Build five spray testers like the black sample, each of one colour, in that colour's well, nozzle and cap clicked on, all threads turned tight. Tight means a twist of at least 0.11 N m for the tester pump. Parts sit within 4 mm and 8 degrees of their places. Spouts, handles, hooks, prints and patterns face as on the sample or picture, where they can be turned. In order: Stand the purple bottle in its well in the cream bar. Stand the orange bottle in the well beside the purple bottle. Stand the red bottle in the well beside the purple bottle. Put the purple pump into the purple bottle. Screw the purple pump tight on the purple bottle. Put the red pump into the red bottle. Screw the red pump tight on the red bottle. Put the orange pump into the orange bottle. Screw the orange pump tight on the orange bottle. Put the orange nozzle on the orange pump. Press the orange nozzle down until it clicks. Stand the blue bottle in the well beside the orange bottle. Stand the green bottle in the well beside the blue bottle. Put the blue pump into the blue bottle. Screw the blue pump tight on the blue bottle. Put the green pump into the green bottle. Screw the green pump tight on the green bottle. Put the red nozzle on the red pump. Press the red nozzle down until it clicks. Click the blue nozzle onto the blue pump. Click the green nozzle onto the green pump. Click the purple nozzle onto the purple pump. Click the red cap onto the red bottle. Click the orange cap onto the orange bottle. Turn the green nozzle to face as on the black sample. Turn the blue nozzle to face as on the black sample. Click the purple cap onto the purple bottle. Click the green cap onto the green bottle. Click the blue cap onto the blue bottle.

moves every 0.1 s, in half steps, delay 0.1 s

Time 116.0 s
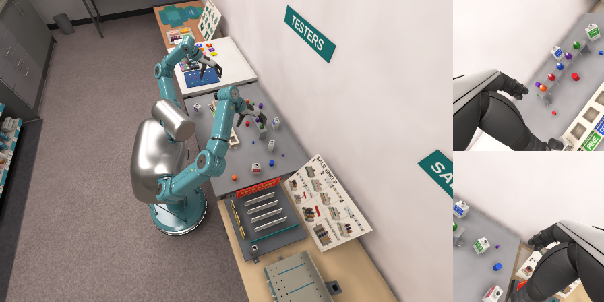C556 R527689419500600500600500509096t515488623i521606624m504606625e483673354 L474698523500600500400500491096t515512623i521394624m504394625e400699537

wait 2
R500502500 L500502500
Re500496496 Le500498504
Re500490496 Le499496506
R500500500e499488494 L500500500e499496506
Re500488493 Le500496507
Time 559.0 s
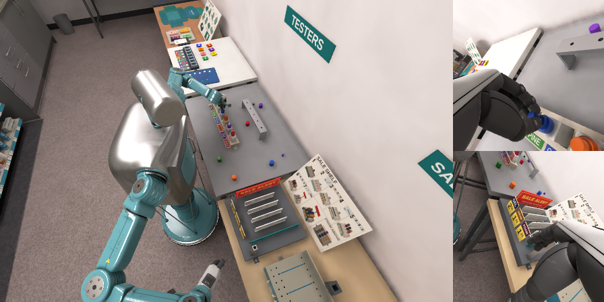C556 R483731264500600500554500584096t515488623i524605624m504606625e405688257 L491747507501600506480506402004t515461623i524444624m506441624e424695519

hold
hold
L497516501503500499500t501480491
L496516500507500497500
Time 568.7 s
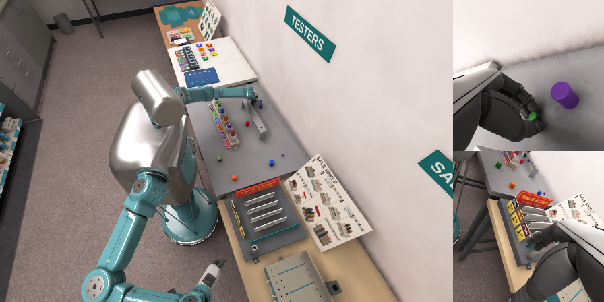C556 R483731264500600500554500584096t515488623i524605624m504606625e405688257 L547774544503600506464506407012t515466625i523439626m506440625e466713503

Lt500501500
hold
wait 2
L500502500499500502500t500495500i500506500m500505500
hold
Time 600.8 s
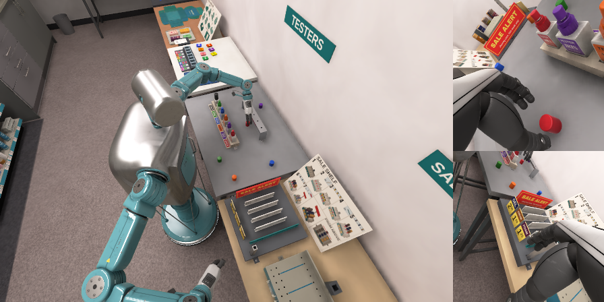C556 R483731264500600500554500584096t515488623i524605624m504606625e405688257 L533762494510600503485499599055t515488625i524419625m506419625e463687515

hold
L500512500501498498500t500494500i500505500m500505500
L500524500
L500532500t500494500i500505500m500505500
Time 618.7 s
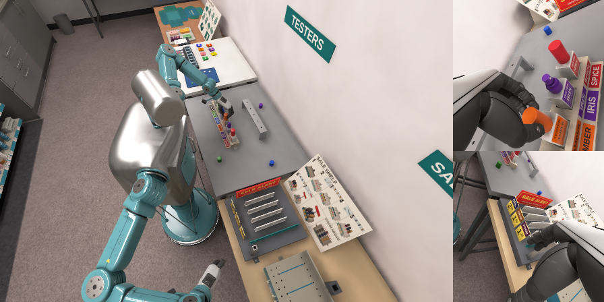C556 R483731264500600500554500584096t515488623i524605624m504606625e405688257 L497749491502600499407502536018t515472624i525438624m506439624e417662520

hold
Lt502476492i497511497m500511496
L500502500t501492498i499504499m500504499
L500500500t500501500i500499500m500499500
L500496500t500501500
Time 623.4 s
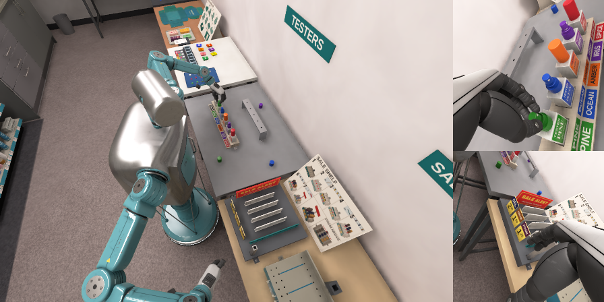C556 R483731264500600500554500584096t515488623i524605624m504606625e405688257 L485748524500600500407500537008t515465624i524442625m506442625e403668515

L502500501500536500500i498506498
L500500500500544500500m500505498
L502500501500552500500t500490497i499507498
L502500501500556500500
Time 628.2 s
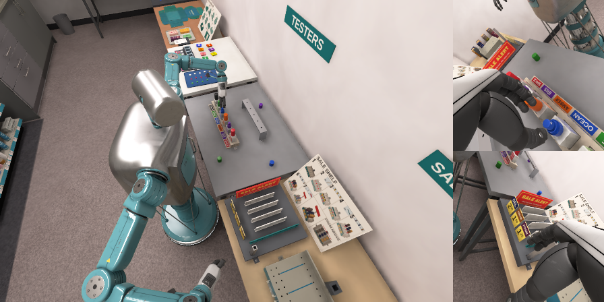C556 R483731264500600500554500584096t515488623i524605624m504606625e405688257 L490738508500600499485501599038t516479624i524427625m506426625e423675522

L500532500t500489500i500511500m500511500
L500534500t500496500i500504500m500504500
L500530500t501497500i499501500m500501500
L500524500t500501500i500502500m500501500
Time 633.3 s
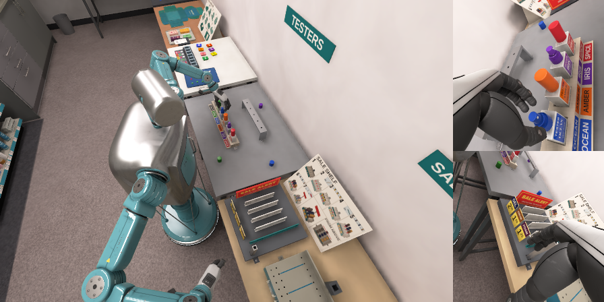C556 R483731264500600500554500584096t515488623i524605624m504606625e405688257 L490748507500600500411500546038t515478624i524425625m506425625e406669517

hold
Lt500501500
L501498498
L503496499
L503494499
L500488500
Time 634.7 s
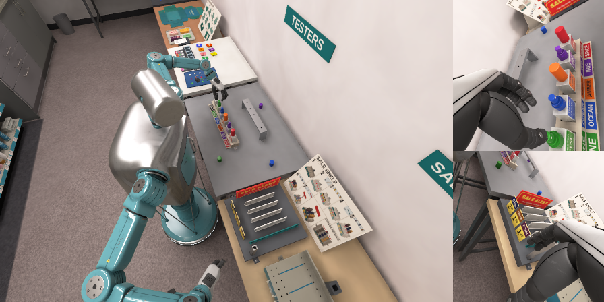C556 R483731264500600500554500584096t515488623i524605624m504606625e405688257 L486736521501600500414501551038t515480625i524426625m506427625e401670515

L496508510
hold
hold
L500512500502500501500t500497500i500502500m500503500
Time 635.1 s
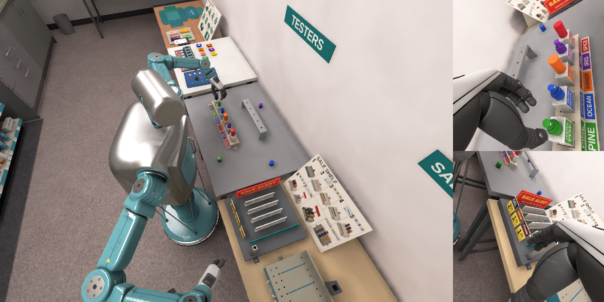C556 R483731264500600500554500584096t515488623i524605624m504606625e405688257 L485738524501600499415501552038t515480625i524426625m506427625e402671515

L500524500t500491500i500508500m500508500
L500532500501500503500t500488500i500511500m500512500
L500532500t500492500m500508500
L500530500t500495499i499502500m500502499
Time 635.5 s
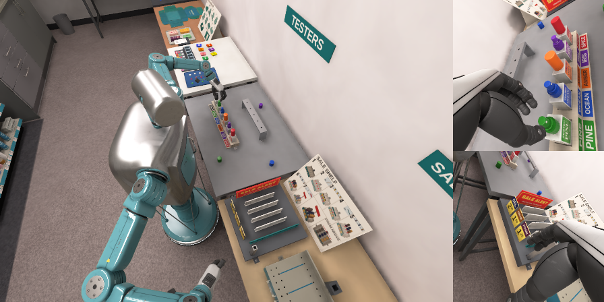C556 R483731264500600500554500584096t515488623i524605624m504606625e405688257 L485742524500600500415500552024t515473625i524433625m506434625e403671516

L500524500t500499500i500501500m500502500
L500516500t500499500i500501500m500501500
L500510500t500494498i500504499m500504499
Lt499500500i500501500m501500500
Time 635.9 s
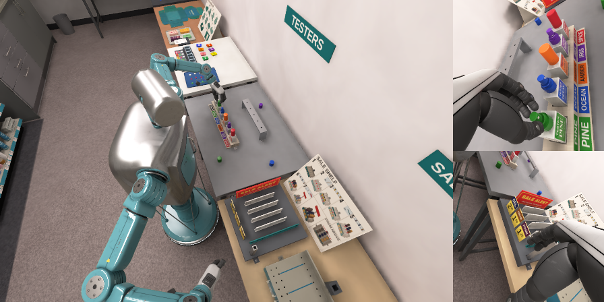C556 R483731264500600500554500584096t515488623i524605624m504606625e405688257 L485748524499600500415499552016t515468624i524437625m506438625e404673516

Lt500495498i499502499m500502499
Lt501491498i499504499m500504499
Lt502487496i499506498m499506498
hold
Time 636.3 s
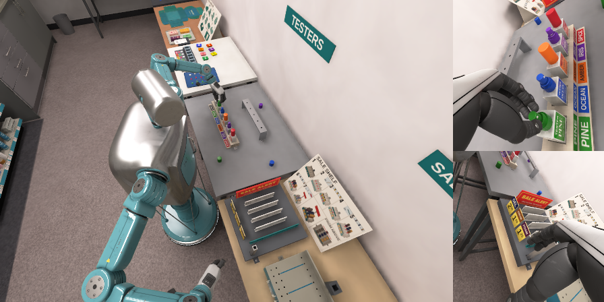C556 R483731264500600500554500584096t515488623i524605624m504606625e405688257 L485748524499600500415499552011t515465623i523439625m507440624e405673517

Li499507498m500506498
Lt501491497i499506498m500505498
L501500498501498498500t500493498i499505499m500504499
Lt500494498m500502499
Li499504499
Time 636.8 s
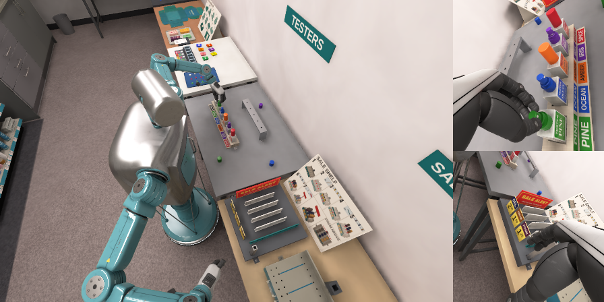C556 R483731264500600500554500584096t515488623i524605624m504606625e405688257 L485748524500600500414500552007t515463623i524440625m506442624e404673516

L500500500t500495498
Lt500495499i500503499m500502499
hold
Lt501495499
hold
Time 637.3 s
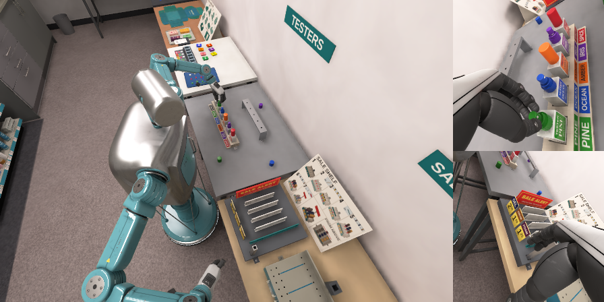C556 R483731264500600500554500584096t515488623i524605624m504606625e405688257 L485748524500600501414500552008t515464623i524440625m506441624e404673516

L500500500498498499500t501493498i499504499m500503499
L500500500498488499500t501487496i499507498m499506498
L500500500500476500500t501485494i498508497m499507497
L498500499502458501500
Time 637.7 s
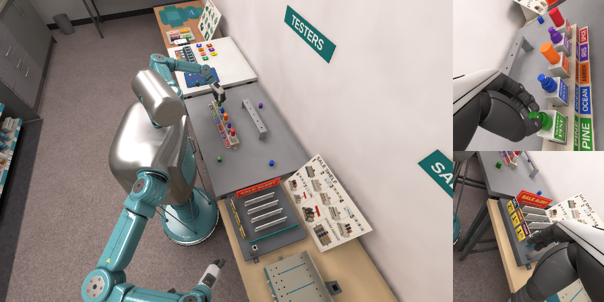C556 R483731264500600500554500584096t515488623i524605624m504606625e405688257 L485748524500600500412500548007t515463623i524440625m506442624e403672516

L500500500500444500500t503485495i498508497m500507497e483464489
L500500500498454499500
L501500498498470499500
L501500498500486500500
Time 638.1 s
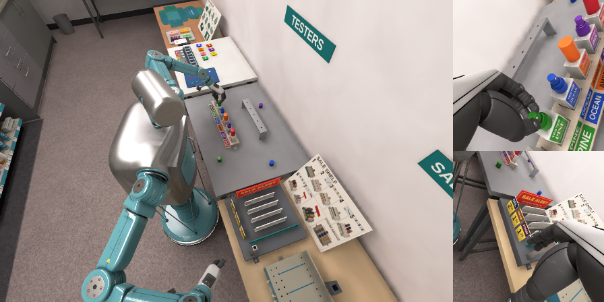C556 R483731264500600500554500584096t515488623i524605624m504606625e405688257 L484748524500600500402500518006t513462623i523441624m506442625e401666514

hold
hold
Lt503489496i499506498m500506497
L502500501500498500500t501496499i500502499m500502499
Lt500501500i500499500m500499500
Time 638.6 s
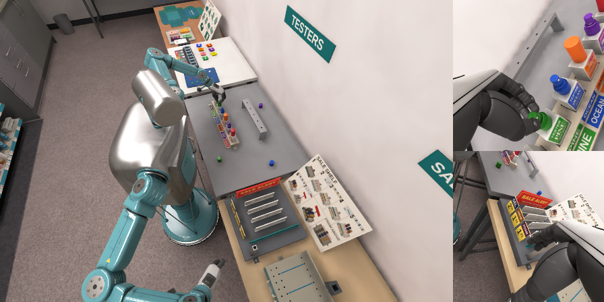C556 R483731264500600500554500584096t515488623i524605624m504606625e405688257 L485748524500600500401500512006t513462623i524441624m506442625e401663514

Lt500501500i500498500m500499500
Lt500502500i500498500m500498500
Lt500502500i500497500m500498500
Lt501507500i500494500m500494500
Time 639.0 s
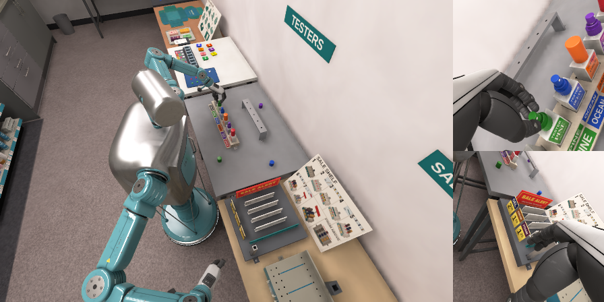C556 R483731264500600500554500584096t515488623i524605624m504606625e405688257 L485748524500600500401500511011t513465624i524439624m506439625e401663514

Lt501513500i500488500m500488500
Lt502513500i500489500
Li500494501
Li500498501
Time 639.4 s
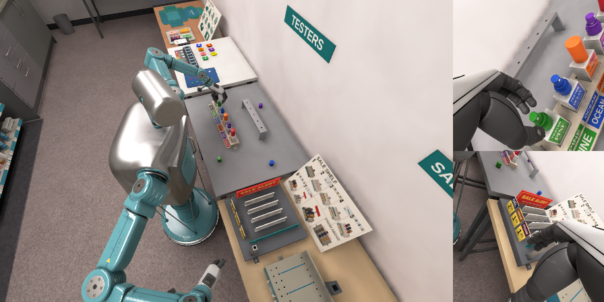C556 R483731264500600500554500584096t515488623i524605624m504606625e405688257 L485748524500600500401500511034t514477624i524428625m506428625e401663514

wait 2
Lt500501501
L503498499
L503496499
L503494499
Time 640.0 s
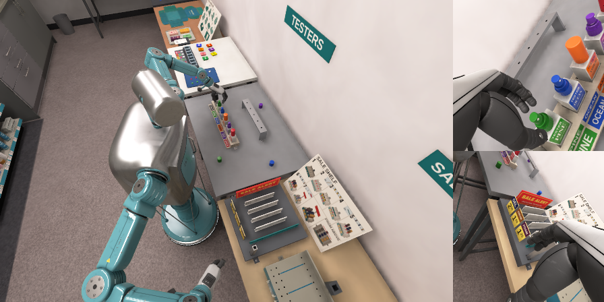C556 R483731264500600500554500584096t515488623i524605624m504606625e405688257 L485747524500600500401500511038t515480625i524427626m506427625e401663514

L497490501500504500500
L494482501500506500500
L496466502500510500500
L500452500500514500500
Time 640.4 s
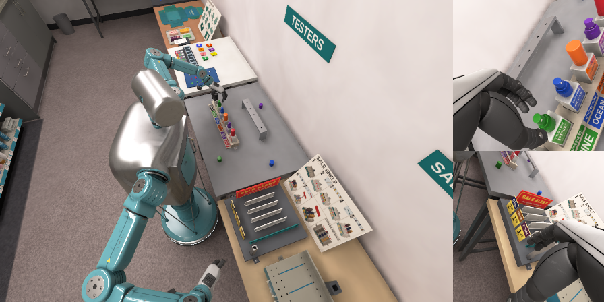C556 R483731264500600500554500584096t515488623i524605624m504606625e405688257 L485744524500600500401500514038t515480625i524427626m506427625e400663514

L501458498498512499500
L501474498
L500490500500504500500
hold
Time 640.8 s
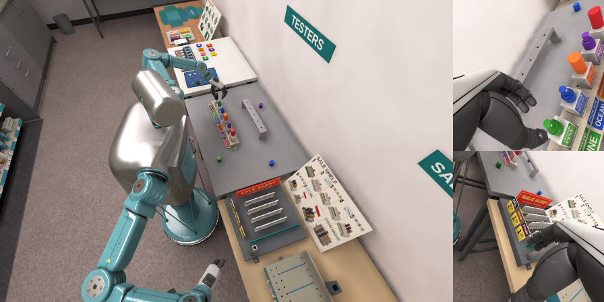C556 R483731264500600500554500584096t515488623i524605624m504606625e405688257 L485737524500600500402501521038t515480625i524427626m506427625e398664512

hold
L501512498t500496500i500503500m500502501
L503526499t500490500i500509500m500508501
L502536501499500502500t500487500i500513500m500512500
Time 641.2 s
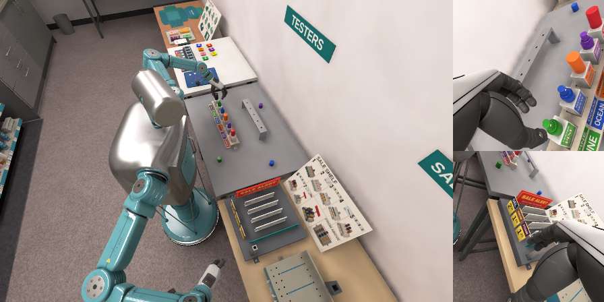C556 R483731264500600500554500584096t515488623i524605624m504606625e405688257 L485739523500600500402500522035t515478625i524428626m506428625e398664513

L500536500t500497499i500502499m500502499
L500532500t501492498i499504499m500504498
L500526500t500497500i500503500m500504500
L498518499t500496499i500504500m500503500
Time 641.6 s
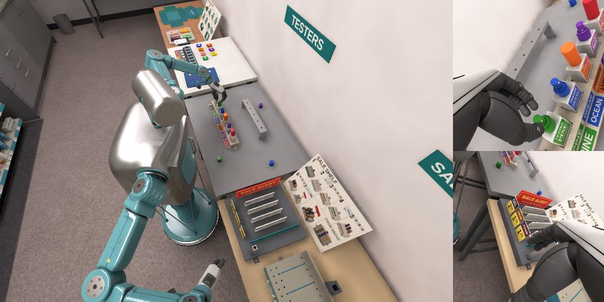C556 R483731264500600500554500584096t515488623i524605624m504606625e405688257 L485745524500600499402500522020t515470624i524435625m506435625e400666514

L500512500t501493498i499505499m500504499
Lt500501500i499500500m500499500
Lt500497500i500502500m500502500
Lt500492498i500504499m500504499
Lt501487496i499507498m500507498
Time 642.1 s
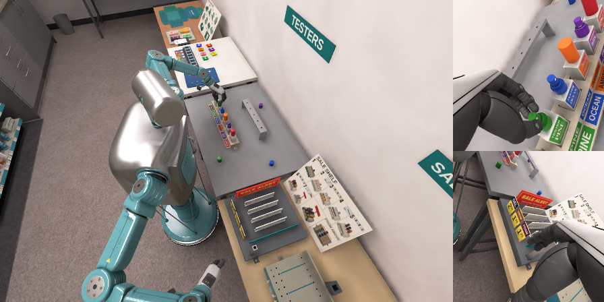C556 R483731264500600500554500584096t515488623i524605624m504606625e405688257 L485748524500600499402500522012t515465623i523440625m506439625e401667515

hold
Lt501492498i499505499
Lt500496499i500503499m500503499
Li500502499m500502499
L500500500501498498500t500496499
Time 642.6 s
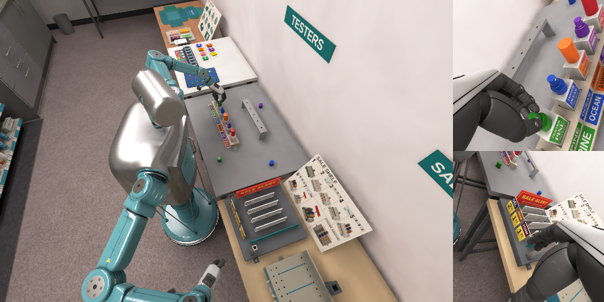C556 R483731264500600500554500584096t515488623i524605624m504606625e405688257 L485748524500600499402500522008t516464624i523442625m507441625e401667515

Lt500496499i500501500
Lt500497499
Lm500502499
hold
hold
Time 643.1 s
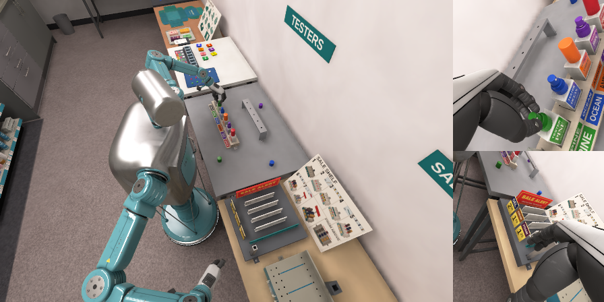C556 R483731264500600500554500584096t515488623i524605624m504606625e405688257 L485748524500600500402500521009t515464624i524441625m507440625e401667514

L500500500500510500500t501493498i499504499m499504499
L500500500500522500500t501490497i499505498m499505498
L500500500500534500500t501489497
L500500500500542500500m500505498
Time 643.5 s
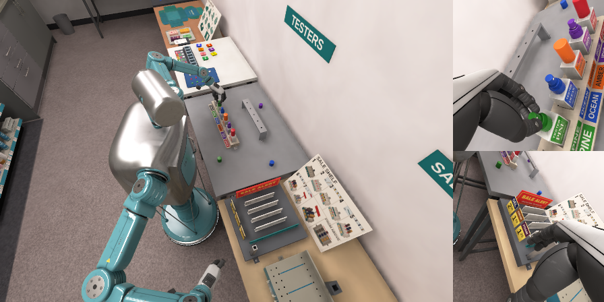C556 R483731264500600500554500584096t515488623i524605624m504606625e405688257 L485748523500600500405500531007t516463623i524442625m506441625e401669515

L500500500500536500500
L502500501500524500500i499505498
L500502500500512500500t499491497
hold
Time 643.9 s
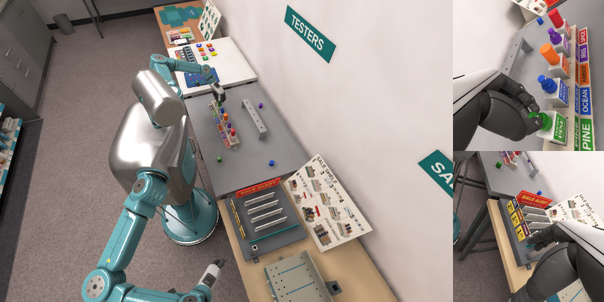C556 R483731264500600500554500584096t515488623i524605624m504606625e405688257 L485748524501600500415501552006t517463624i524441625m506442624e404673516

hold
Lt498489496i499506498
Lt498493498i499504499m500503499
Lt499498500i500501500m500501500
Lt500501500i500499500m500499500
Lt500501500i500499500
L502500501t500501500i500498500m500498500
Lt500502500i500497500m500497500
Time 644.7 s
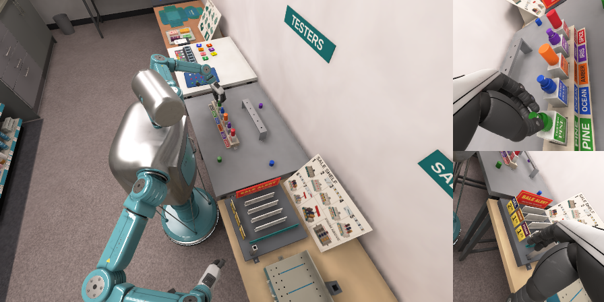C556 R483731264500600500554500584096t515488623i524605624m504606625e405688257 L485748524501600500415501552009t518465624i524440625m506441625e404673516

Lt499507500i500494500m500493500
Lt498515500i500488500m500486500
hold
Lt498509500m500493500
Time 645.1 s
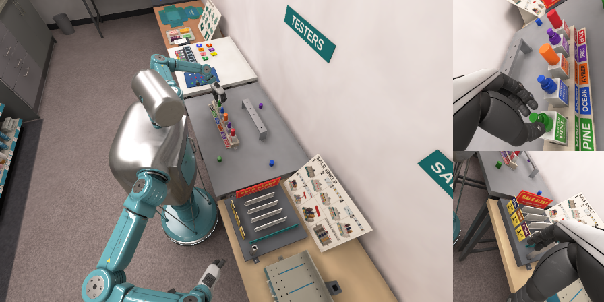C556 R483731264500600500554500584096t515488623i524605624m504606625e405688257 L485748524501600500415501552028t517474624i524431625m506431625e404673516

Lm500498500
hold
Lm500500501
L501500498
L501498498
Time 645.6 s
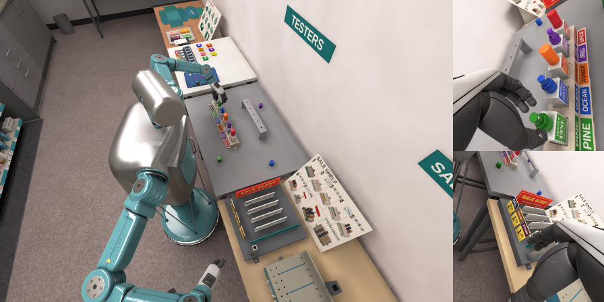C556 R483731264500600500554500584096t515488623i524605624m504606625e405688257 L485748524501600500415501552038t515480624i524427625m506427625e404673516

L502496497
L501494498
L499490502
L496482502
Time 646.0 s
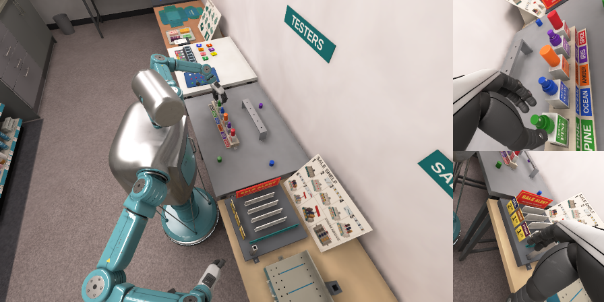C556 R483731264500600500554500584096t515488623i524605624m504606625e405688257 L485747523501600500415501552038t515480624i524427625m506427625e404673516

L497466501501500503500
L499454502
L500460500
L500474500
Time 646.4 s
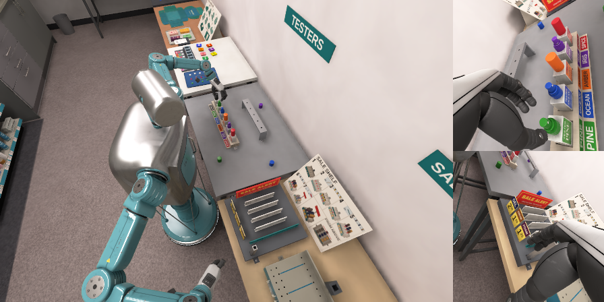C556 R483731264500600500554500584096t515488623i524605624m504606625e405688257 L485739524500600500415499552038t515480624i524427625m506427625e403671516

L500488500
L500496500
hold
hold
L500514500500488500500t500498500i500502500m500503500
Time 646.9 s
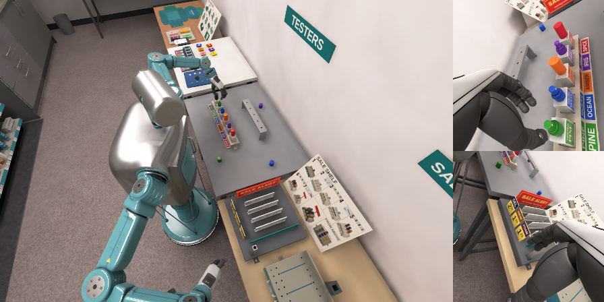C556 R483731264500600500554500584096t515488623i524605624m504606625e405688257 L485737524499600500415499552038t515480624i524427625m506427625e402670515

L500526500499478497500t500492500i500507500m500509500
L497534501499472497500t500488500i500511500m500512499
L497536501500474500500t500489500i500511500m500506499
L500534500500484500500t500497500i500504500m500505500
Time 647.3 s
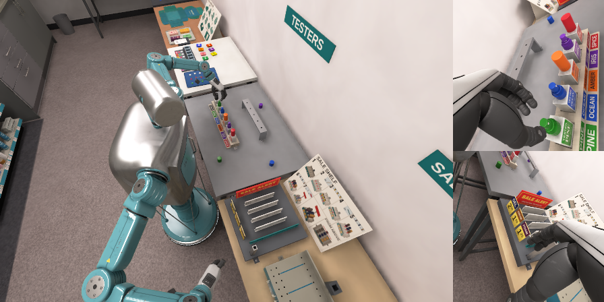C556 R483731264500600500554500584096t515488623i524605624m504606625e405688257 L485741524500600500409500541025t515474624i524433625m506434625e400670514

L501528498500494500500t500497500i500503500
L502518501t500501500i499500500m501500500
L500510500t500494499i499504500m500502499
L500506500t499500500i500499500m500501500
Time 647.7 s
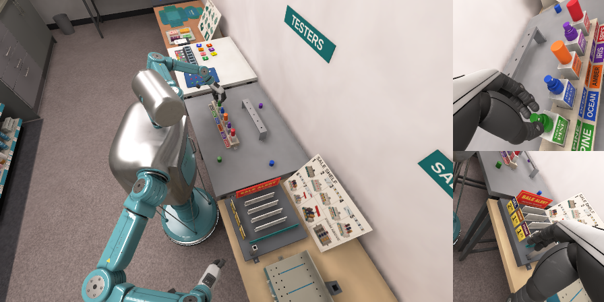C556 R483731264500600500554500584096t515488623i524605624m504606625e405688257 L485747524500600500406500534015t515469624i524439625m506439625e401670515

L500502500t500495498i500502499m500503499
Lt501490497i500505498m500506498
Lt502486496i499507498m500507497
hold
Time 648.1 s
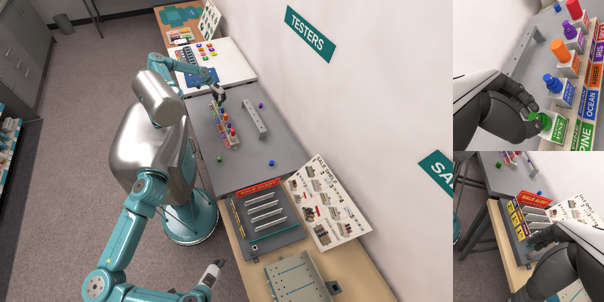C556 R483731264500600500554500584096t515488623i524605624m504606625e405688257 L485748524500600500406500534009t515465623i524441624m507441624e401670515

hold
Lt500491497
Lt500493498i499504499m499505499
Lt500494498m499504499
hold
Lt500495498i500503499
Lm500503498
Lt500495499m500503499
hold
Lt500492498i499504499m500504499
L500500500500510500500t501486495i498506498m500507497
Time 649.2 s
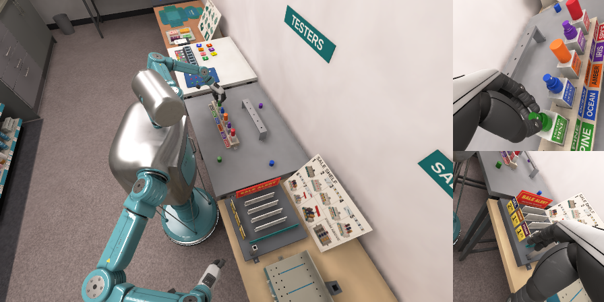C556 R483731264500600500554500584096t515488623i524605624m504606625e405688257 L485748524500600500406500534008t515464624i524442625m506442625e401670515

L500500500500524500500t501485495i498507498
L502500501500540500500t501484495i499508498m500508497
L502500501500550500500t501485495
L500500500500542500500i499508497
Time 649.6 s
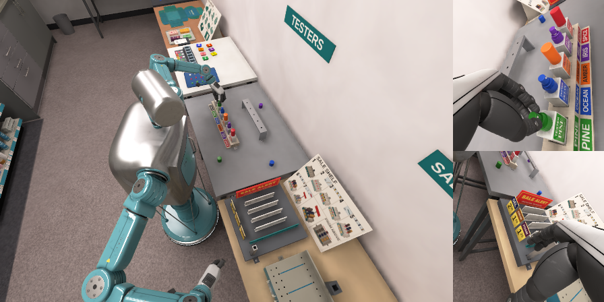C556 R483731264500600500554500584096t515488623i524605624m504606625e405688257 L485748524500600500415500553006t516463624i524442625m506442625e403673516

L500502500500528500500
hold
hold
hold
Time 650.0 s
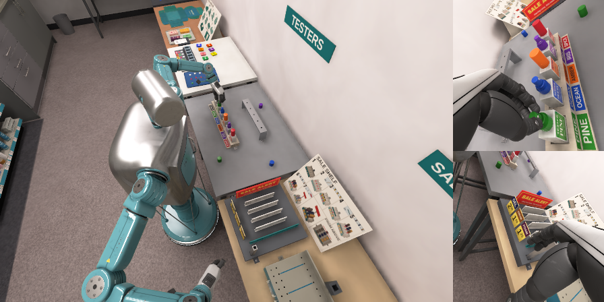C556 R483731264500600500554500584096t515488623i524605624m504606625e405688257 L485748524500600500426500567006t517463624i524442625m506443625e408675518

Lt499493497i499504498m500504498
L501500498t501500500i500500501m500501500
Lt500501500i500499500m500499500
Lt500501500i500498500m500498500
Lt499501500m500497500
Lt499502500i500497500m500497500
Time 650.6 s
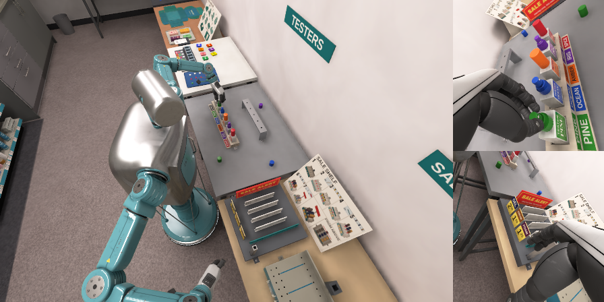C556 R483731264500600500554500584096t515488623i524605624m504606625e405688257 L485748524500600500425500567010t517465624i524440625m506441625e408675518

Lt499510500i500492500m500489500
Lt498516500i500488500m500485500
Lt499513500m500488500
Lt499507500m500494500
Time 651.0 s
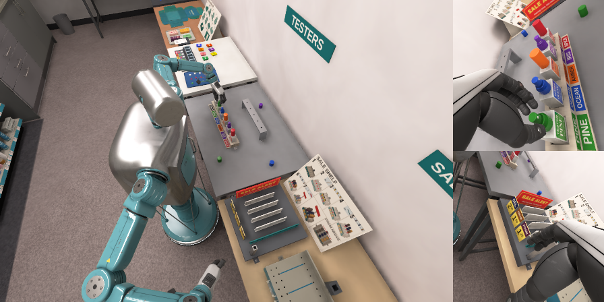C556 R483731264500600500554500584096t515488623i524605624m504606625e405688257 L485748524500600500425500567031t516476624i524431625m506429625e408675518

Lt500501500m500499500
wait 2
L503498499
L503496499
L501496498
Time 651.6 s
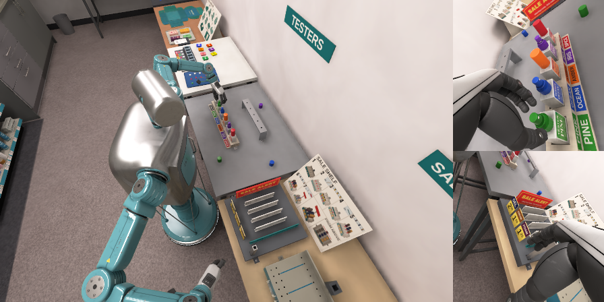C556 R483731264500600500554500584096t515488623i524605624m504606625e405688257 L485747524500600500425500567038t515479624i524427625m506426625e408675518

L500492500
L497488501500496500500
L496476502500492500500
L497458501500488500500
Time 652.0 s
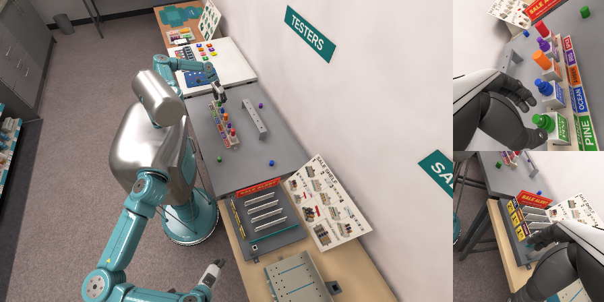C556 R483731264500600500554500584096t515488623i524605624m504606625e405688257 L485745524500600500424500565038t515479624i524427625m506426625e407674517

L500454500500488500500
L500466500500490500500
L500482500
hold
